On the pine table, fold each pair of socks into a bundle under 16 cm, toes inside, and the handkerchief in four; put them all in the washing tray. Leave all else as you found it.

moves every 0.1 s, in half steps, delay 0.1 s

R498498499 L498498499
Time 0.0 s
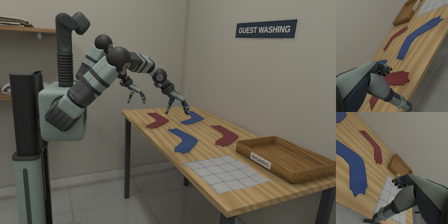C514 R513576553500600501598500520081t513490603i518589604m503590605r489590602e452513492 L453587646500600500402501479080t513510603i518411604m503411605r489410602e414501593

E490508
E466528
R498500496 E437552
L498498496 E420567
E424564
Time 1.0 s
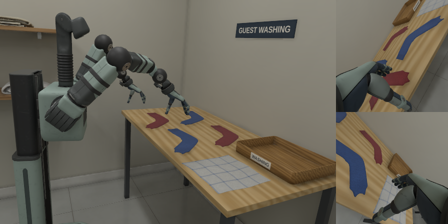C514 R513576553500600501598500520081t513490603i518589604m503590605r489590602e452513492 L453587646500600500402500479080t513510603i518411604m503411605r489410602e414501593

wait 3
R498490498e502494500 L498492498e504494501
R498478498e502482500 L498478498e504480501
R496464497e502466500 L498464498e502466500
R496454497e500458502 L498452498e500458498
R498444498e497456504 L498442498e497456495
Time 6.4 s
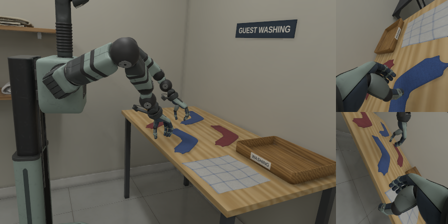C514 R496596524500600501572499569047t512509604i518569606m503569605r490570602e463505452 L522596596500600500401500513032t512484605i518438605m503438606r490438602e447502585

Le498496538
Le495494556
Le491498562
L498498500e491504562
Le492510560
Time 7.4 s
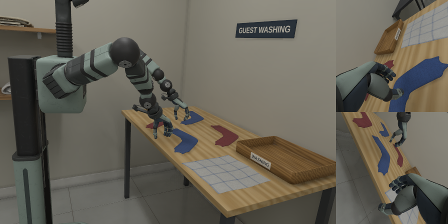C514 R496596524500600501572499569047t512509604i518569606m503569605r490570602e463505452 L522596596500600500401500514032t512484605i518438605m503438606r490438602e443504611

Le495540546
L498498500e496544540
Le497546536
Le498548532
Le499550526
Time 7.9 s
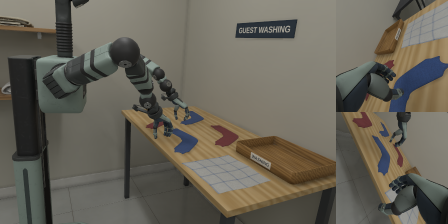C514 R496596524500600501572499569047t512509604i518569606m503569605r490570602e463505452 L522596596501600500401501513032t512483605i518438605m503438606r490438602e440513624

Le498550522
L498498498e498552518
Le499552514
Le500552510
Le501552506
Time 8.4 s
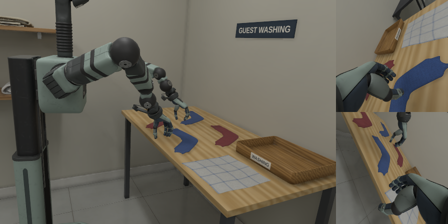C514 R496596524500600501572499569047t512509604i518569606m503569605r490570602e463505452 L522596596500600500401500513032t512483605i518438605m503438606r490438602e439526630

Re502506498 L498496500e499554504
Le500554498
L498498500e500542498
Le503522495
hold
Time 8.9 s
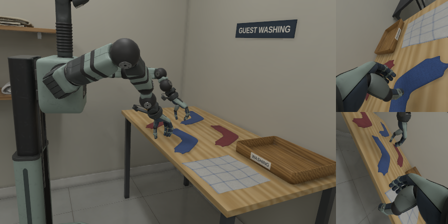C514 R496596524500600501572499569047t512509604i518569606m503569605r490570602e463505452 L522596596500600500401500513032t512483605i518438605m503438606r490438602e438539632

hold
hold
B502500501
B507501502
B514503505
B521505507
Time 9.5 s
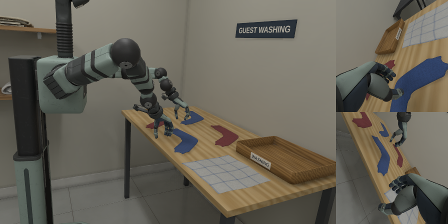C514 R497596525501600501572499569047t512509604i518569606m503569605r490570602e464505452 L523596597500600500401500513032t512483605i518438605m503438606r490438602e439540632

B527506510
B533507512
B538508513
B542509515
B545510516
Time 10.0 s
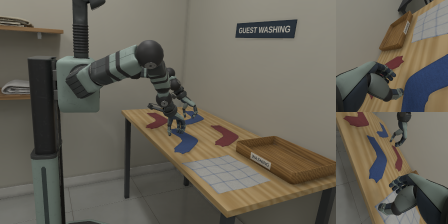C514 R514596538500600501569499572047t512509604i518569606m503569605r490570602e482505462 L536596610500600500400500509032t512483605i518438605m503438606r490438602e450540641

B549510518
B552511518
B553511519
B553512519
B553512519
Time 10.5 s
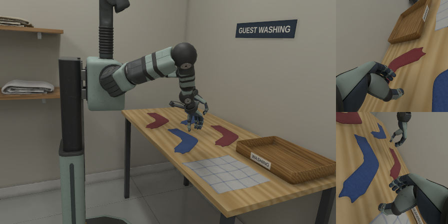C514 R538596559500600501564499577047t512509604i518569606m503569605r490570602e511505481 L556596633500600500400500502032t512483605i518438605m503438606r490438602e467540657

B553511519
B551510518
B548510517
B544510516
B540509514
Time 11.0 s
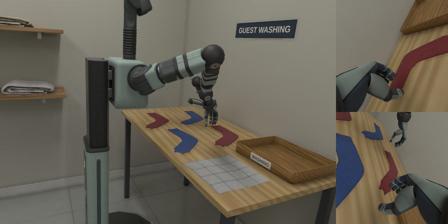C514 R561596582500600501559499581047t512509604i518569606m503569605r490570602e539505502 L574596657500600500400500495032t512483605i518438605m503438606r490438602e484540675

B535507512
B530506511
R497498497500500500500 B524505509
B518504506
B512502504
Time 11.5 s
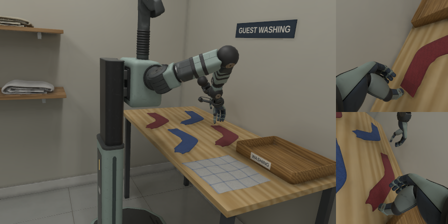C514 R575596597500600501555499583047t512509604i518569606m503569605r490570602e557505517 L584596672500600500400500491032t512483605i518438605m503438606r490438602e493540688

hold
hold
hold
hold
hold
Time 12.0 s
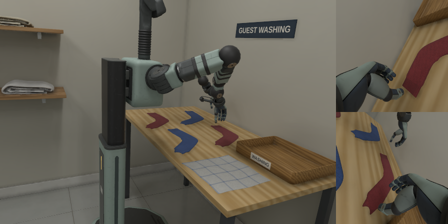C514 R576596598500600501555499584047t512509604i518569606m503569605r490570602e560505520 L585596673500600500400500491032t512483605i518438605m503438606r490438602e495540690

hold
R505516503 L505516503
R513534506 L513534506
R522554510 L522554510
R528568511 L529568513
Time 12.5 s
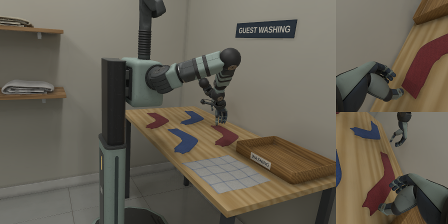C514 R578601599500600501555499584047t512509604i518569606m503569605r490570602e562508522 L587601675500600500400500491032t512483605i518438605m503438606r490438602e497542689

R530572512 L530574512
R528568511 L528568511501498498500
R520552509498500499500 L520552509
R513534506 L513534506
R505516504 L505514503
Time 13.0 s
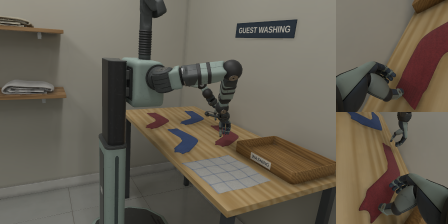C514 R586618602500600500555500584047t512509604i518569606m503569605r490570602e567520529 L595619678500600500401500490032t512483605i518438605m503438606r490438602e503549681

hold
L496498498
hold
R498498499
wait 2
R496498498 L495498497
hold
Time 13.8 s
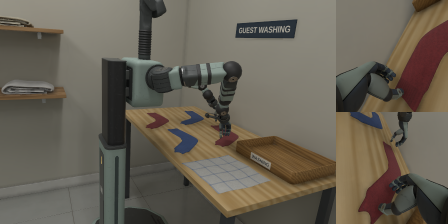C514 R586620603500600500555500584047t512509604i518569606m503569605r490570602e567521531 L596620678500600500401500490032t512483605i518438605m503438606r490438602e504550679

hold
hold
R501506498 L496506498
R504522500 L497520497498500499500
R504530500500502500500 L498530495
R501530498 L499528497
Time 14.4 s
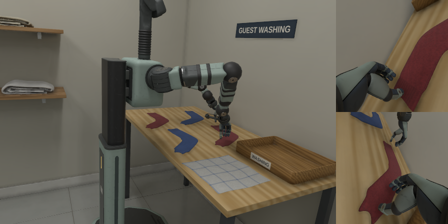C514 R586622603500600500555500584047t512509604i518569606m503569605r490570602e567523531 L595622678500600500401500490032t512483605i518438605m503438606r490438602e504551679

R499520497 L498520499
R498512499 L496512500500500500500
R497508501 L495506497
R498508499 L496506498
R498508499 L498508499
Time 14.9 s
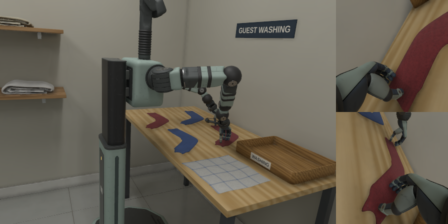C514 R587627603500600500556500583047t512509604i518569606m503569605r490570602e568527533 L595627677500600500401500490032t512483605i518438605m503438606r490438602e505554677

R498506499 L498506499
R498506499 L496506498
R498506499 L496506498
R498508499 L496508498
R498508499 L496508500
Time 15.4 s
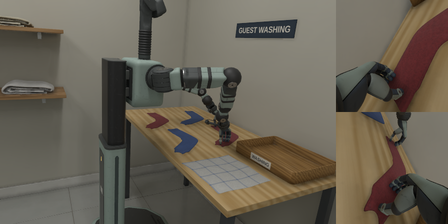C514 R587629603500600500556500583047t512509604i518569606m503569605r490570602e568528534 L595630677500600500401500490032t512483605i518438605m503438606r490438602e505555676

R496508498 L496506500
R496508498500500500500m500501500
Ri500501500
hold
hold
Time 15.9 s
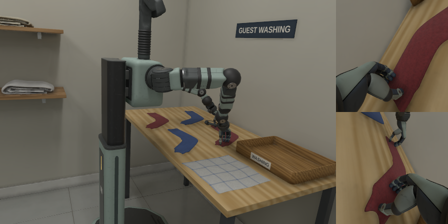C514 R587630603501600501556499583047t512509604i517568605m503569605r490570602e568529534 L595630677501600500401501490032t512483605i518438605m504438605r490438602e506556676

Rt501504500i500497500m500497501r500496500 L498506499499500502500t500496500i500503500m500504500r500504500
R498508499t501505500i500495500m500496501r500495500 Lt500494500i500504500m500505500r500505500
R500508500m500495500r500495500 L498508499500500504500i500504500m500505500r500505500
R498508499t500505500i500495500m500495500r500495500 L500508500t500494500i500504500m500505500r500505500
R498508499i500495500m500495500r500495500 Lt500495500i500504500m500505500r500505500
Rt500504500i500495500m500495500r500495500 L497510501t500495500i500504500m500505500r500505500
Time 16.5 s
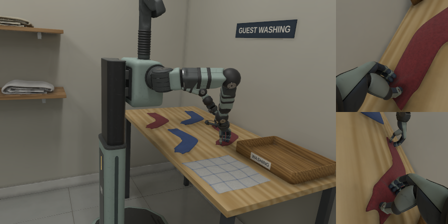C514 R587630603501600501556498583039t513513604i517565605m503564605r490564602e568529534 L596630677499600499401499490022t512479605i518443605m504444605r490444602e508555673

R498508499t500505500i500495500m500495500r500495500 L497510501t500495500i500504500m500505500r500505500
Ri500494500m500495500r500495500 Lt500494499i500504500m500505500r500505500
R501510498t500505500m500495500r500495500 L497510501t500493499i500504500m500505500r500505500
R501510498t500505500i500494500m500495500r500495500 L497510501499500502500i500504500m500505500r500505500
R499508497497500503500t500505500i500494500m500495500r500495500 L498508499t500495500i500504500m500504500r500505500
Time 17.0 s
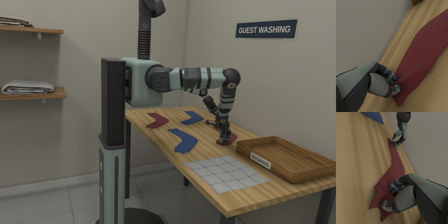C514 R588630604501600501556498583028t512517605i517558605m503558605r490556602e568529535 L597630678499600499401499490009t512473604i518449605m504452605r490452602e509555672

R499508497t500505500i500494500m500495500r500495500 L498508499501502503500t500496500i500504500m500504500r500506500
R499510497t500506500i500494500m500495500r500494500 L498510499t501495500i500504500m500504500r500506500
R499510497t500506500i500494500m500495500r500494500 L497510501501500503500t501494499i500504500m500504500r500506500
R499510497t500506500i500494500m500495500r500494500 L497510501t500499499i500504500m500505500
R499510497t500506500i500493500m500495500r500494500 L498510499499500502500i500505500m500505500
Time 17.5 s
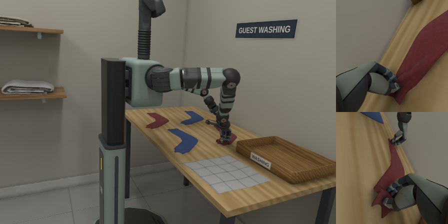C514 R588630605500600501556499583013t512524605i517550606m503551605r490547603e568529535 L598630678498600499400498490001t512470605i518455605m504457605r489460603e510555669

R499510497t500506500i500493499m500495500r500494500 L497508501i500505499m500500499
R497510497t500507500i500492498m500495500r500494499 L496508500i500504499m500499500
R497510497t500507499m500495500 L496508500501500503500t501489497m500502499
R499510497497500501500t500502499m500494500 L498508499t502480494i499507497m500506498
R500510500t500502499m500494500r500499500 L498508499499500502500t503474489i499511494m501507496
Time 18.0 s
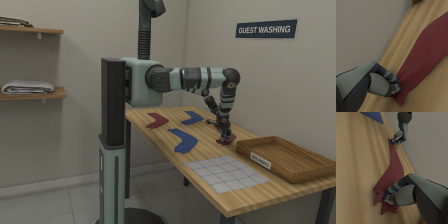C514 R588630605500600501556500583001t512530606i518543606m503544606r489539602e568529536 L598630678497600499401497490001t512473605i518459605m504459605r489462603e512555666

R500508500497500501500t501510498m500498499 L498510499499500502500t503474489m501507496
Rt502520494i499493497m501498498 Li500512494
Rt503528489i499488494m501495496
Rt503528488i498486494
hold
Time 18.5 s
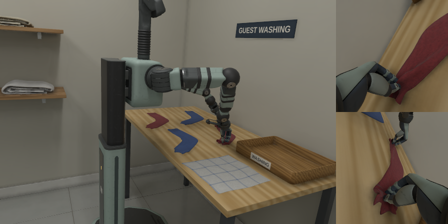C514 R589630605500600500556501583000t512531605i517543606m504542605r489538602e568529537 L599630678496600499401496490000t513471605i518458605m504460605r489462603e514555663

R499508497i499485493
R498498499t503527488m500493496 L493498497i497512495
R497478501 L492476494
R493454501 L489452491
R483434499i497485493 L477430487t502475490m500509496
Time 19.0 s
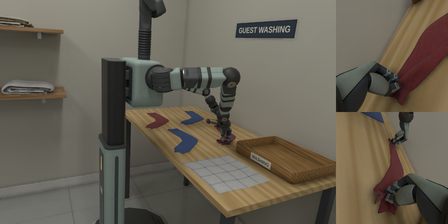C514 R589628606499600499556501583000t512532605i519542606m503542605r489538602e568528537 L599629677496600499401496490000t513471605i522460605m504459605r489462603e512554667

R470422493 L466416482
R463416485 L458412481
R464424483 L463424481t502475489e472470538
R473442487 L472444485m497510495e484482521
R484466492 L483466490
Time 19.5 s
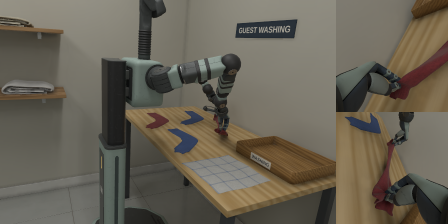C514 R582609603500600499556501583000t511533605i517543606m502542605r489538602e565512530 L591609674497600499401497490000t514470605i522460605m507458606r489462603e503544683

R493486497
L496496498
hold
Lt502474489
B499501500
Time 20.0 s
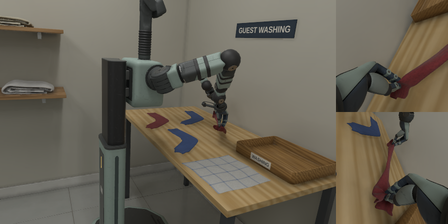C514 R580604602499600499556501583000t511533605i517543606m502542605r489538602e563509528 L589604673496600499401496490000t514470605i522460605m507459606r489462603e501542685

B498505500
B496512500
B493521500
B489529500
B486536500
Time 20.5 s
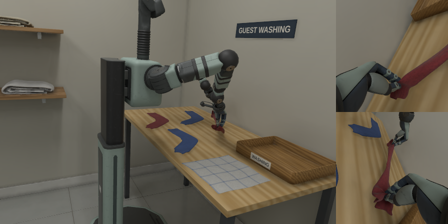C514 R577605605499600499556501583000t511533605i517543606m502542605r489538602e560509532 L586604675496600499401496490000t514470605i522460605m507458607r489462603e497542688

B484542500
B483548500
B481553500
B479558500
B477561500
